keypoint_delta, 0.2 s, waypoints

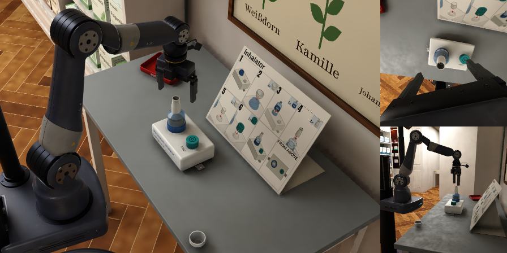R -40 993 1226, 1 100 1, 85 -1 -53, 110. Camera 1217, 0 68 73, 100 0 0

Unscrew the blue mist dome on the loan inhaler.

R500506503499499498499500498
